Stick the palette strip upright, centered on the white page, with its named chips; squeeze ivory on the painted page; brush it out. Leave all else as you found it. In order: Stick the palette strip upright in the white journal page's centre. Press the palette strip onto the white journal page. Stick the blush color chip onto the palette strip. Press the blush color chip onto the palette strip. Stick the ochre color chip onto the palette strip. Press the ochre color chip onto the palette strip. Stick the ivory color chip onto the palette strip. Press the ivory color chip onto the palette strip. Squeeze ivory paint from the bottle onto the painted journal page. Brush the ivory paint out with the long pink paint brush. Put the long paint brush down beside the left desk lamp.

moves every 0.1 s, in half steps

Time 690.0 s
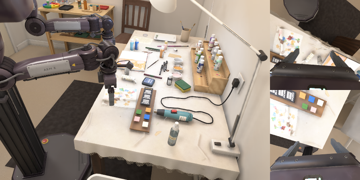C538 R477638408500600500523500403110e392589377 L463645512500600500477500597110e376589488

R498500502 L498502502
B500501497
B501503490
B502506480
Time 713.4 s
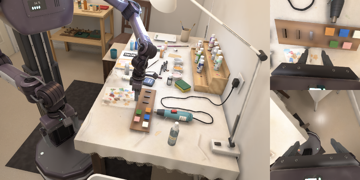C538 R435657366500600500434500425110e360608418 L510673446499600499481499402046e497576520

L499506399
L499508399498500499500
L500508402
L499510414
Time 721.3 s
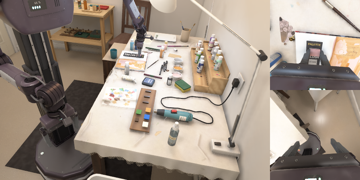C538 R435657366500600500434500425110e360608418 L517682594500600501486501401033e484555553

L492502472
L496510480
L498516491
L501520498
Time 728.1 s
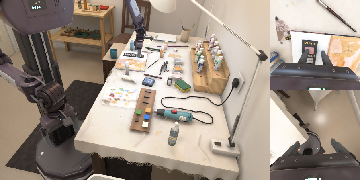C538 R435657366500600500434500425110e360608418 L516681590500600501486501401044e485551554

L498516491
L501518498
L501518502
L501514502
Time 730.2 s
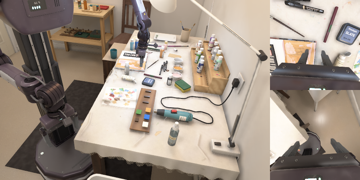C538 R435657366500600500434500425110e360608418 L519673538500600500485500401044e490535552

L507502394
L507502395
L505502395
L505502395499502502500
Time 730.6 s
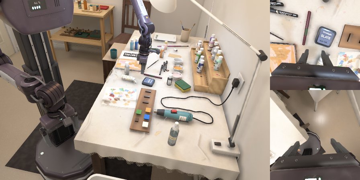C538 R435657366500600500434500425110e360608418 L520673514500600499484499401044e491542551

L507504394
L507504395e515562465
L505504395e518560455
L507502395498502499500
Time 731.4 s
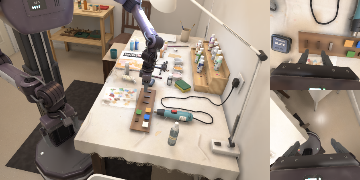C538 R435657366500600500434500425110e360608418 L524673466500600498482498402044e497567531

L505508395500502500500
L507508395
L506508397
L504512411498500499500
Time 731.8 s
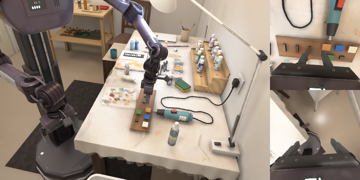C538 R435657366500600500434500425110e360608418 L525675443499600498481498402044e499576511

L503514428
L503518457
L502518480
L499512496
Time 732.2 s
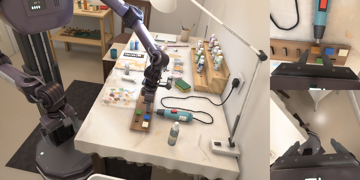C538 R435657366500600500434500425110e360608418 L526678434499600498481498402044e499578500

L499504502
hold
hold
L499510502500502500500
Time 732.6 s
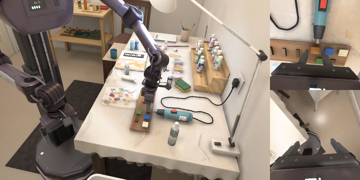C538 R435657366500600500434500425110e360608418 L526679434500600498481498402044e498579500

L499518502
L499518502
L499516504
L499510504
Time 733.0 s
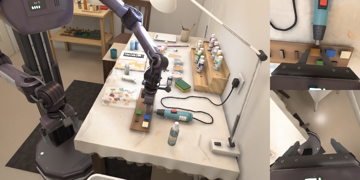C538 R435657366500600500434500425110e360608418 L526682434500600498481498402044e498580498

hold
hold
L499502502498500499484
hold
hold
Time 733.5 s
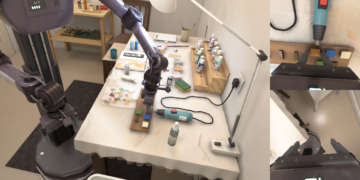C538 R435657366500600500434500425110e360608418 L526683433500600498481498402044e498580498

L499500504
hold
hold
L499498504
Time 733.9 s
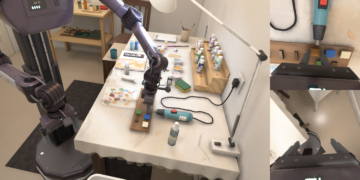C538 R435657366500600500434500425110e360608418 L526683433500600497481497402033e498580498

L498486512
L497476524
L491476556
L488480588
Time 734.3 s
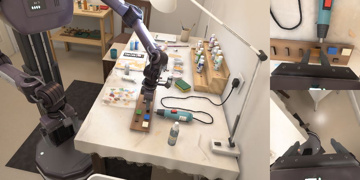C538 R435657366500600501434500425110e360608418 L525678439500600498480498402033e499578506

L487484605
L485490611501500502500
L485496611502498501500
L486498609
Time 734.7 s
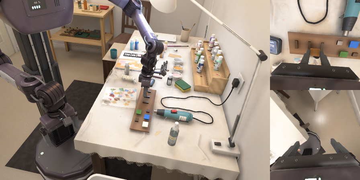C538 R435657366500600500434500425110e360608418 L522675463500600498481498402033e497570526

L485498611
L485498611
L485500611499498502500
L485502611
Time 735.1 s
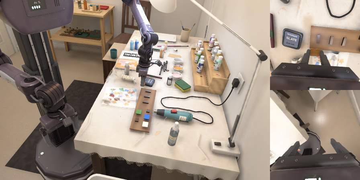C538 R435657366500600500434500425110e360608418 L519674486500600498482498402033e494558542

L487502611
L485502611
L485502611500498500500
L485502611
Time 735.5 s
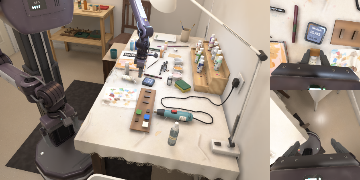C538 R435657366500600500434500425110e360608418 L516674510499600498483498401033e491545550

L485504611
L487504611502500499500
L487502611
L485502611500498500500
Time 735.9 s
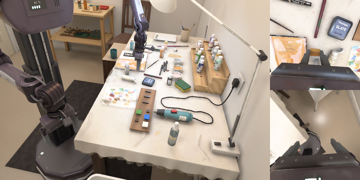C538 R435657366500600500434500425110e360608418 L513674534500600500483500401033e490535552

L485504611
L486506609
L487506611
L487506611501498498500
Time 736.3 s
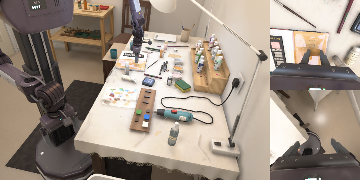C538 R435657366500600500434500425110e360608418 L510674559500600499484499401033e489533553

L486506609
L485506611
L485508611500498500500
L487512607
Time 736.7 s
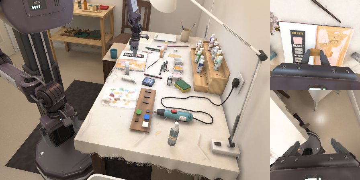C538 R435657366500600500434500425110e360608418 L507675582500600500485500401033e488539554

L489516593
L493522573
L496528543
L499530516
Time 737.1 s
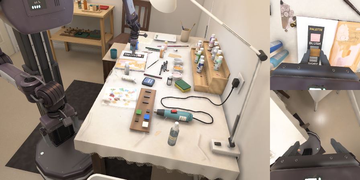C538 R435657366500600500434500425110e360608418 L504679597500600499486499401033e483550555

L503520505502500499500
hold
hold
hold
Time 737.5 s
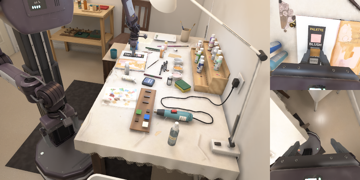C538 R435657366500600500434500425110e360608418 L505681597500600501486501401033e483552555

hold
hold
L501506504
L502508507
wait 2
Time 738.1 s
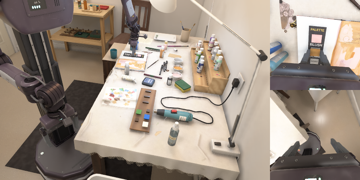C538 R435657366500600500434500425110e360608418 L505681598500600501486501401033e482553555

hold
L499508502
L499514502
L499516502
